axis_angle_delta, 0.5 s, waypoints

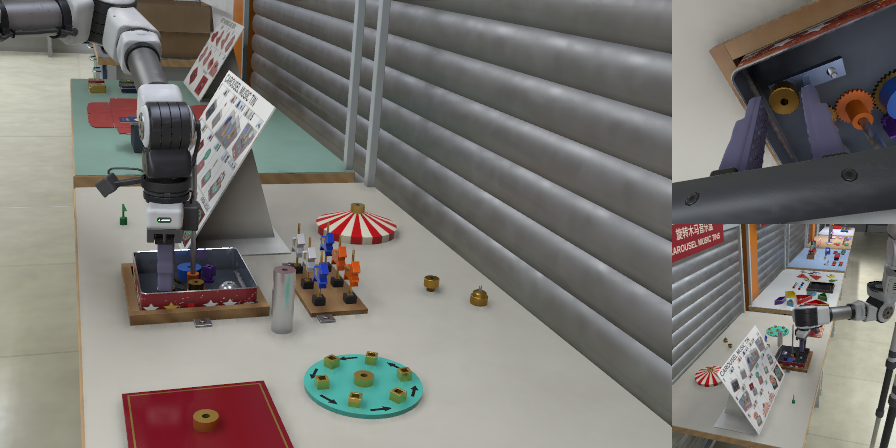R 597 -116 53, 0 0 -100, 14 99 0, 29. Base. Camera 496 -1215 509, 29 90 -31, 96 -28 7

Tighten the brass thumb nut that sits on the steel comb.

position: 0.1 -0.1 -0.6; rotation: 0.00 -0.01 1.00 38.7; gripper: 2.9
base: 0.0 0.0 0.0
